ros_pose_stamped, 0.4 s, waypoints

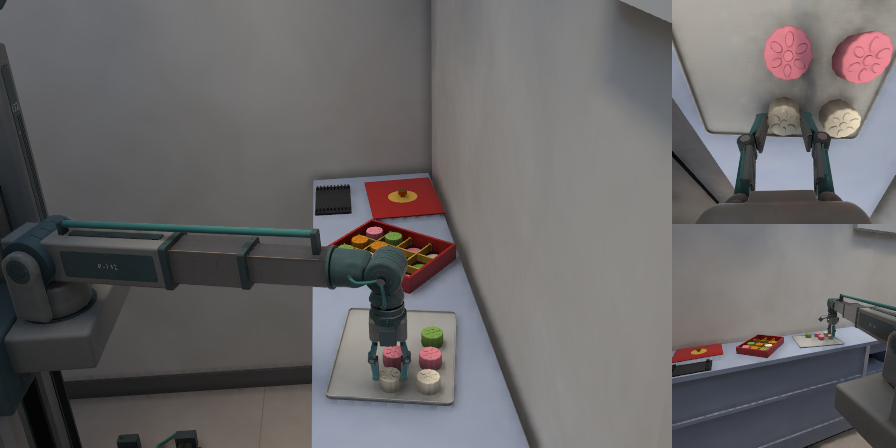R 756 -229 41, 0 0 -100, 99 -10 0, 42. Base. Camera 671 -1398 938, 0 90 -44, 100 -3 -6
pose: {position: {x: 0.7561, y: -0.2290, z: 0.0407}, orientation: {x: 0.743, y: 0.670, z: -0.001, w: 0.002}}
gripper: {position: 0.0424}
base: {forward: 0.0000, left: 0.0000, turn_left: 0.000}

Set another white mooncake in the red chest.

pose: {position: {x: 0.7603, y: -0.2030, z: 0.0785}, orientation: {x: 0.743, y: 0.670, z: -0.001, w: 0.002}}
gripper: {position: 0.0406}
base: {forward: 0.0000, left: -0.0003, turn_left: 0.000}
